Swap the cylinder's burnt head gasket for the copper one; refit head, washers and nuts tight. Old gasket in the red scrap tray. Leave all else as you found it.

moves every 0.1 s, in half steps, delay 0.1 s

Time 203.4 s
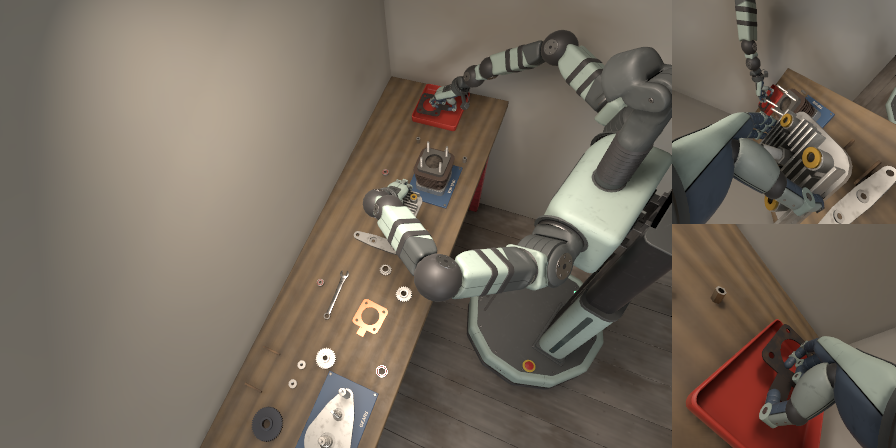C561 R539839533500600500410500543021t513516591i514562592m505537557r491535551e610746494 L495787405500600500457500410081t513512602i518403598m504403600r490402597e512713324

R502532498
R502524498
R504516498t501504499m500500501
R504508498
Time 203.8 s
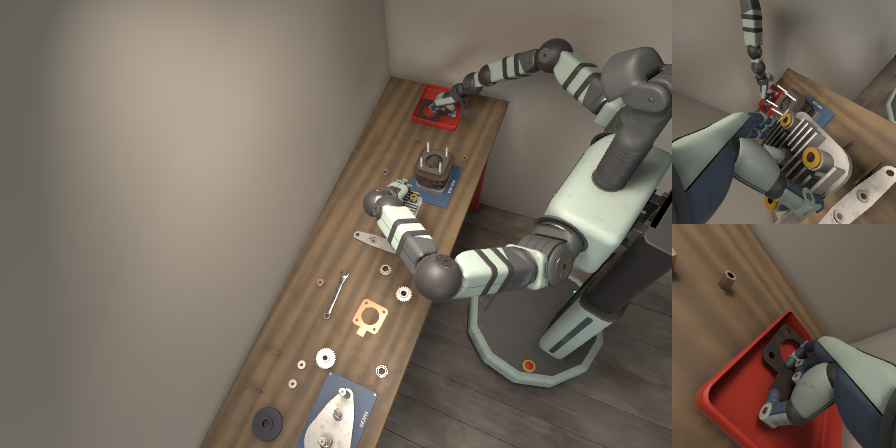C561 R539846533500600500410500543021t514516591i514562592m505537557r491535551e608753494 L495787405500600500457499410081t513512602i518403598m504403600r490402597e512713324

hold
R502498500
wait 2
Rt500503500i500496499
Rt500501500i500499500
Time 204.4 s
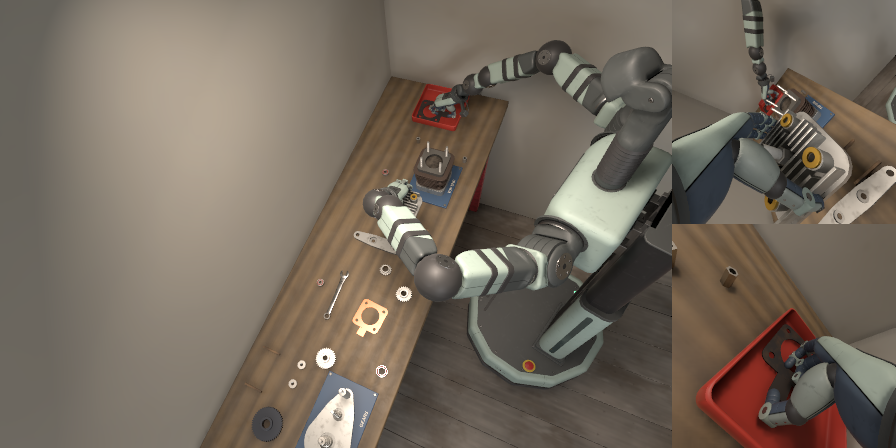C561 R539847533500600500410500543021t514516591i514562592m505537558r491535551e608753494 L495787405500600500457500410081t513512602i518403598m504403600r490402597e512713324

Rt500499500i500501500
hold
Rt500498500i500502500
hold
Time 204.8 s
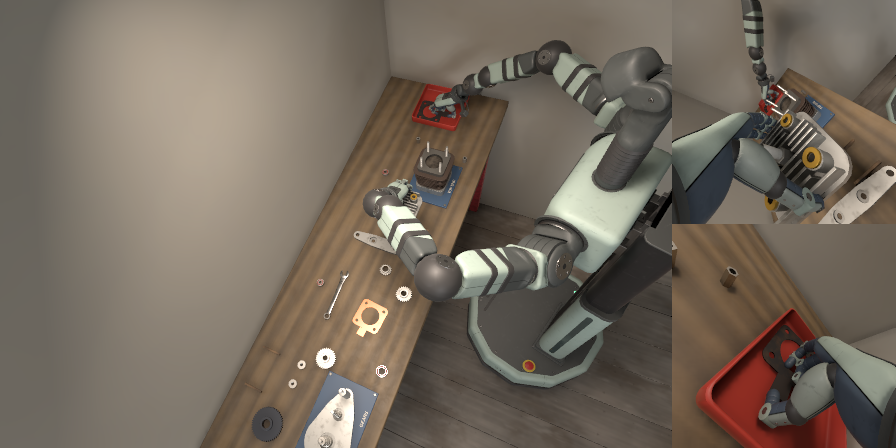C561 R539847533500600500410500543022t514515591i514563592m505537558r491535551e608753494 L495787405500600500457500410081t513512602i518403598m504403600r490402597e512713324

Rt499497500i499504500
R504500498498500500500t498495500i499506499m500500502r500499502
Rt499496500m500500503r500499503
Ri500502499m500500503r500499503
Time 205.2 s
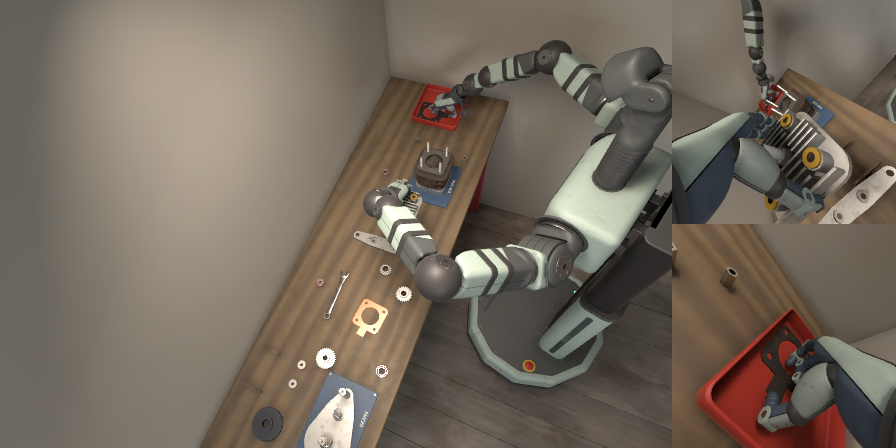C561 R539847533500600500410500543027t513512591i513567592m505537558r491534552e608753494 L495787405500600500457500410081t513512602i518403598m504403600r490402597e512713324

Rm500500502r500500502
hold
Rm500500501r500500501
hold
R502496498
R502488498 Lr499504502
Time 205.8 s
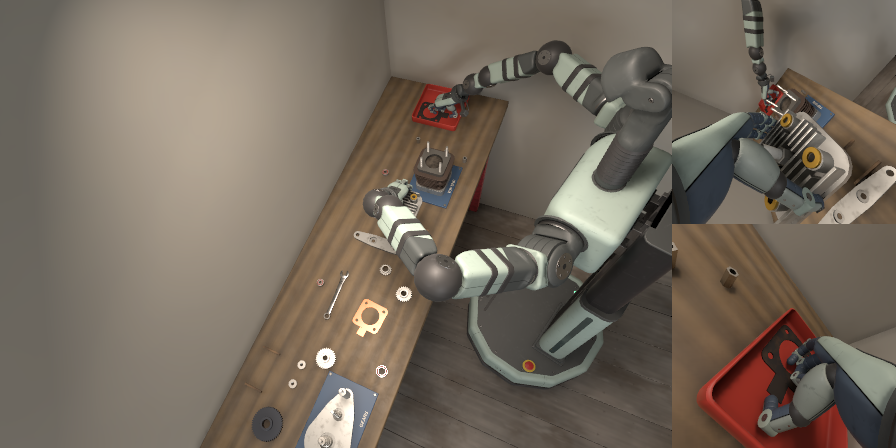C561 R539847533500600499410500543031t513510591i513569591m505537562r491534555e608754494 L495787405500600500457500410081t513512602i518403598m504403600r490402597e512713324

R502476498
R504460498
R502444494502496500500
R495432482502490500500
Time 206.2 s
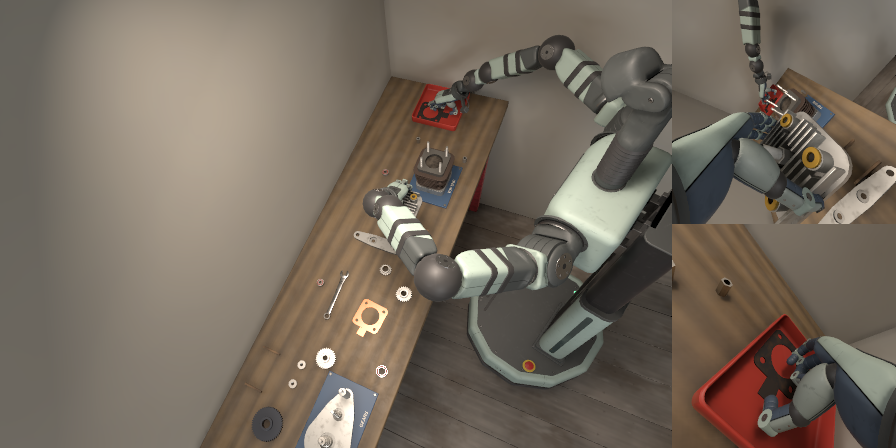C561 R539841533500600500409500543031t513510591i513569591m505537562r491533555e609750494 L494787405500600500457499410081t513512602i518403598m503403600r489402598e512713324

R491424468500484500500e514450499 Lt498475503r500505502
R486420455500478500500
R480416445500472500500
R477414441500470500500
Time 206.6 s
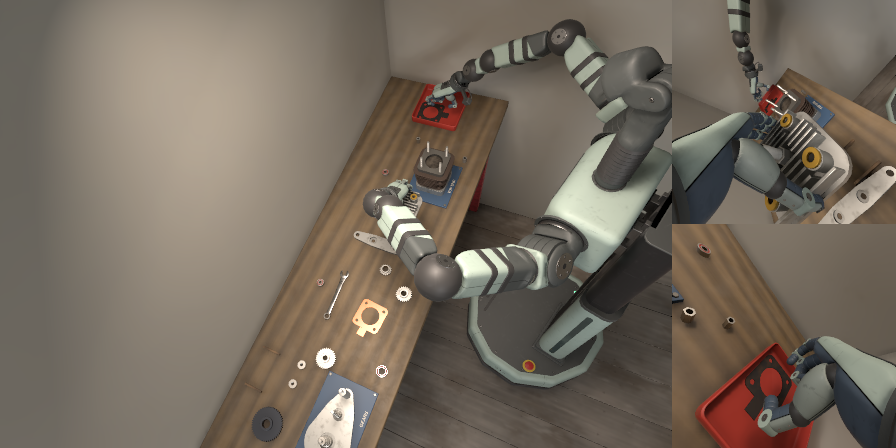C561 R535822524500600500404500527031t513510591i513569591m505537562r491533555e612734493 L495787405500600500457499410081t513512602i518403598m503403600r489403598e512713324

R477414439498470500500
R477416439498470500500
R477418439500470500500
R477422439500470500500
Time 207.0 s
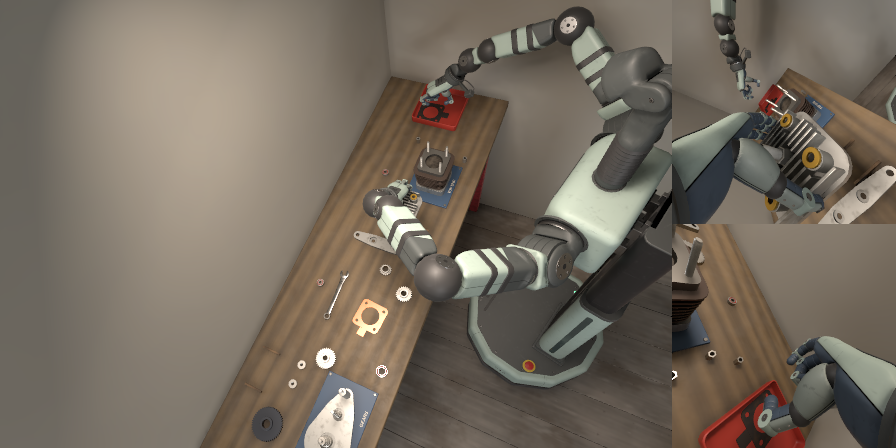C561 R529806513500600500400500507031t513510591i513569591m505537562r491533555e613725490 L495787405500600500457500410081t513512602i518403598m503403600r489403598e512713324

R477430435500470498500
R473446427500470500500
R471464421500470500500
R468480415498470500500
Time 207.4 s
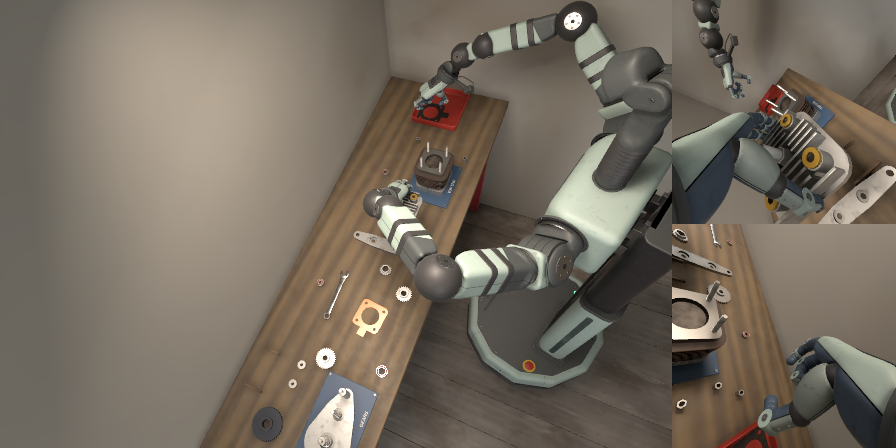C561 R523793498500600500401500485031t513510591i513569591m505537562r491533555e611716485 L495787405500600500457500410081t513512602i518403598m503403600r489403598e512713324

R466490413498470500500
R466494411500470500500
R466494411500472500500e459510476
R468492415498472502500
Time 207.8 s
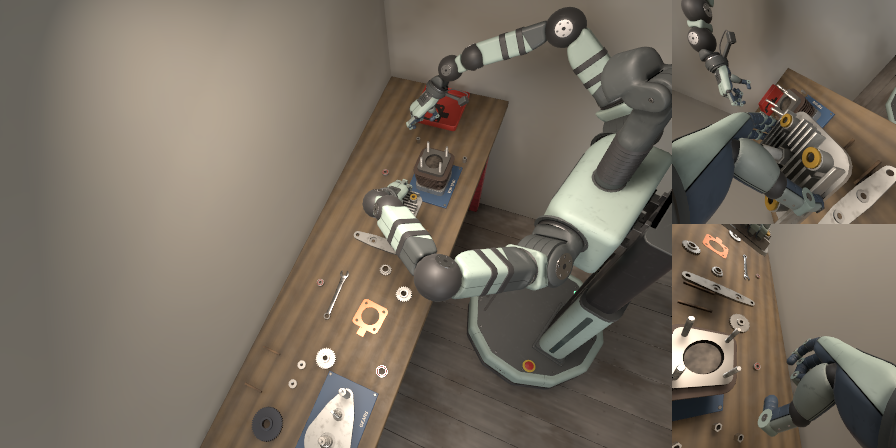C561 R513791476501600500408501461031t513510591i513569591m505537562r491533555e601715478 L494787405500600500457500410081t513512602i518403598m503403600r489403598e512713324

R473492423498474502500
R479494443500480500500
R488496464500488500500 Lt497475503r501505502
R497498482
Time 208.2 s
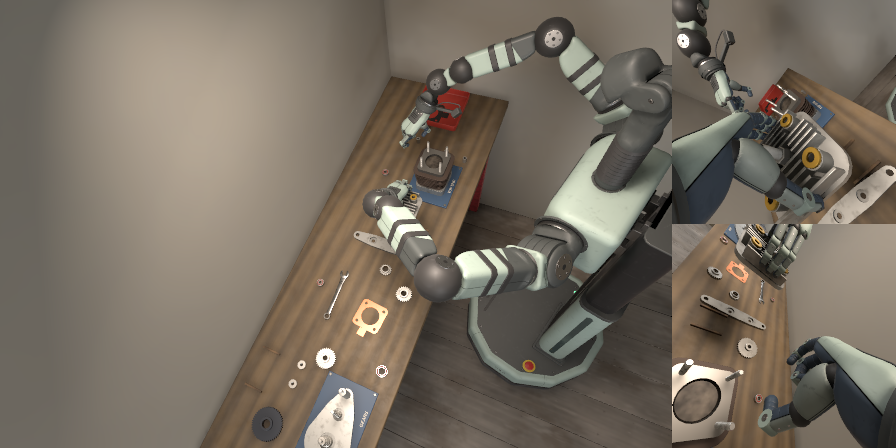C561 R508790464500600500415500448031t513510591i513569591m505537562r491533555e596716474 L494787405500600500457500410081t513512602i518403598m503403600r489403598e512713324

hold
hold
hold
hold
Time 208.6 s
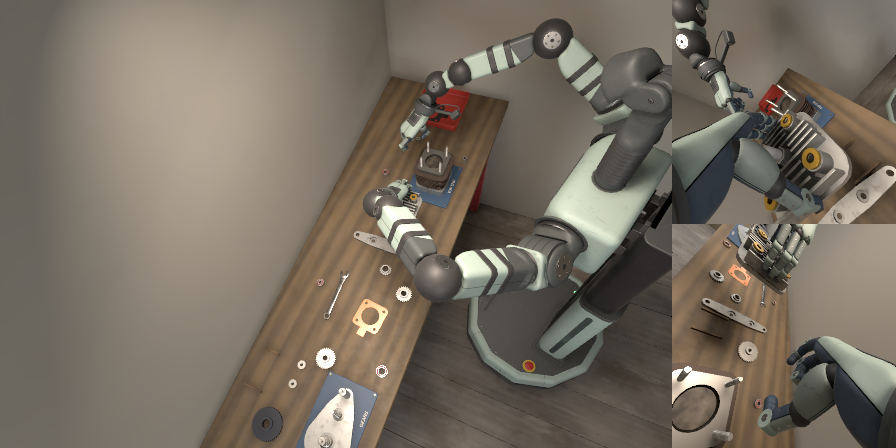C561 R508790463500600500415500447031t513510591i513569591m505537562r491533555e595716473 L495787405500600500457500410081t512512602i518403599m504403600r490403598e512713324

hold
hold
R504498502 Lt499475503
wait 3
B500502502
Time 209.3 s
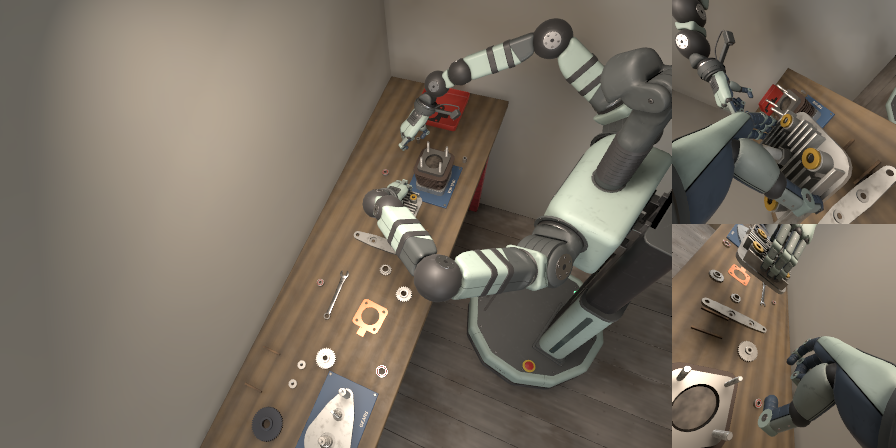C561 R508790463500600500415500447031t513510591i513569591m505537562r491533555e595716473 L494787405500600500457500410081t512512602i518403599m504403600r490403598e512713324

Lt500475503 B499509508
R504498498 B497519517
B495529527
B494538535
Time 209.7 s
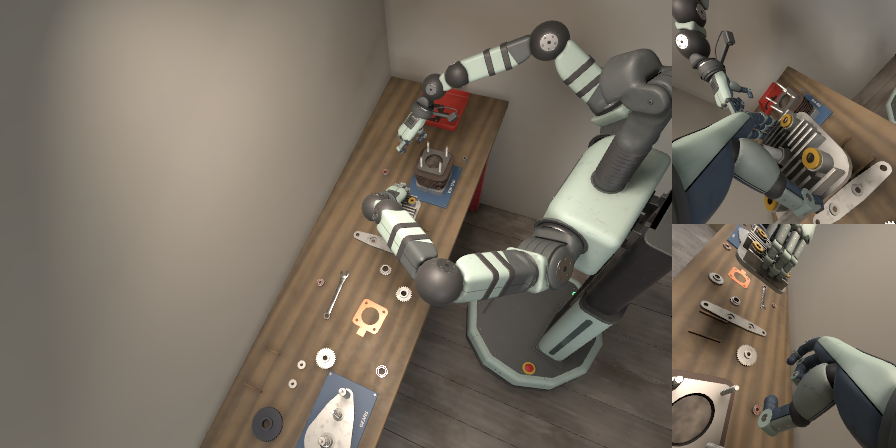C561 R504790459500600499416499445031t513510591i513569591m505537562r491533555e590716469 L493787400499600499459499409081t513512602i518403599m504403600r490403598e512713319

B493546542
B492552547
B490556551
B490558553
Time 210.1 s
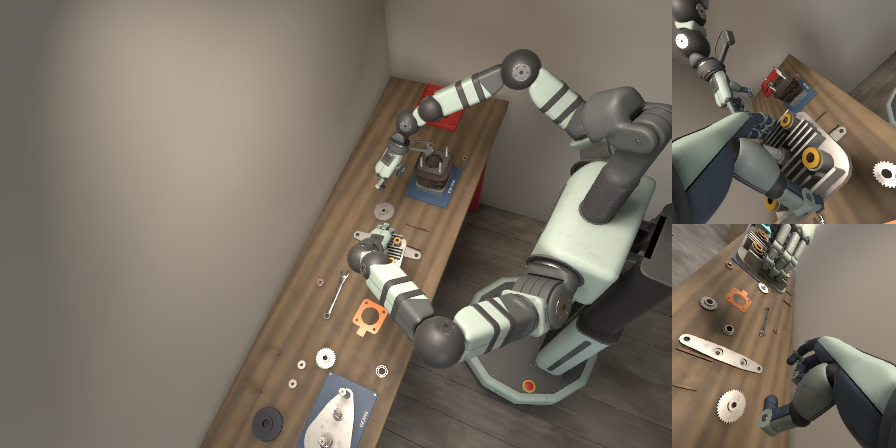C561 R485790426500600500424500435031t513510591i513569591m505537562r491533555e569716448 L480787366500600500470499404081t513512602i518403599m504403600r490403598e510713289

B489558554
B490557553
B490555551
B491550546
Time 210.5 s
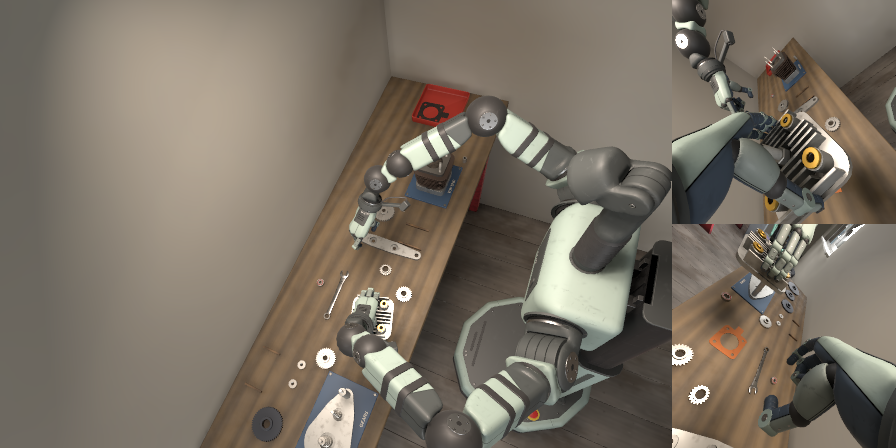C561 R465790375500600500437500423031t513510591i513569591m505537562r491533555e542716408 L471787315500600500488500401081t513512602i518403599m504403600r490403598e515713240

B493544540
B495536534
B496528526
B497518517
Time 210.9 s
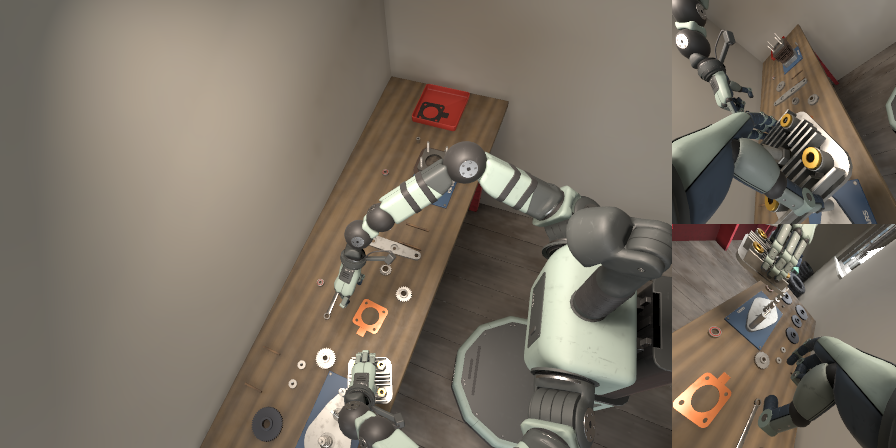C561 R457790340500600500446500416031t513510591i513569591m505537562r491533555e531716386 L470787282500600500500500400081t513512602i518403599m504403600r490403598e521713216

B499509508
hold
hold
hold
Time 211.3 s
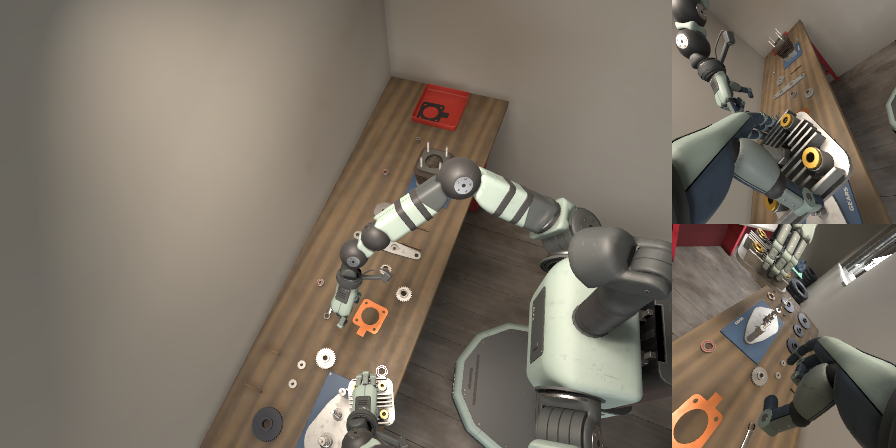C561 R456790334500600500448500414031t513510591i513569591m505537562r491533555e529716383 L470787276500600500502500400081t513512602i518403599m504403600r490403598e522713213

hold
Lt500475503r500504501
hold
hold
